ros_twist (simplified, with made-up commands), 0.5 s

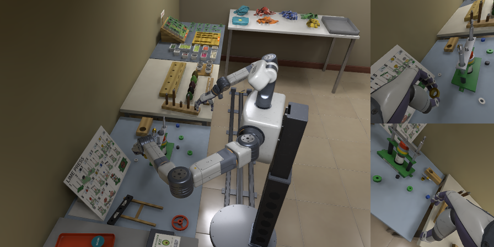R 420 -356 946, 2 -5 -100, 96 28 0, 81, tips 15 -1 124, 24 95 125, 6 95 125, -10 40 66, -21 39 59. L 596 186 956, -11 -19 -98, -87 48 1, 21, tips 15 -25 124, 24 -61 125, 6 -61 125, -10 -43 56, -22 -42 51. Base. Camera 26 1223 2088, 25 -75 -62, -94 -33 2

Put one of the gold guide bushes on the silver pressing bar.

right_twist: {linear: {x: 0.000, y: 0.000, z: 0.000}, angular: {x: 0.00, y: 0.00, z: 0.00}}
right_gripper: {position: 0.081}
right_thumb: {thumb_x: 0.000, thumb_y: 0.000, thumb_z: 0.000}
right_index: {index_x: 0.000, index_y: 0.000, index_z: 0.000}
right_middle: {middle_x: 0.000, middle_y: 0.000, middle_z: 0.000}
right_ring: {ring_x: 0.000, ring_y: 0.000, ring_z: 0.000}
right_little: {little_x: 0.000, little_y: 0.000, little_z: 0.000}
left_twist: {linear: {x: -0.016, y: -0.171, z: 0.138}, angular: {x: 0.00, y: 0.00, z: 0.00}}
left_gripper: {position: 0.006}
left_thumb: {thumb_x: 0.000, thumb_y: 0.000, thumb_z: 0.000}
left_index: {index_x: 0.000, index_y: 0.000, index_z: 0.000}
left_middle: {middle_x: 0.000, middle_y: 0.000, middle_z: 0.000}
left_ring: {ring_x: 0.000, ring_y: 0.000, ring_z: 0.000}
left_little: {little_x: 0.000, little_y: 0.000, little_z: 0.000}
cmd_vel: {linear: {x: 0.000, y: 0.000}, angular: {z: 0.000}}
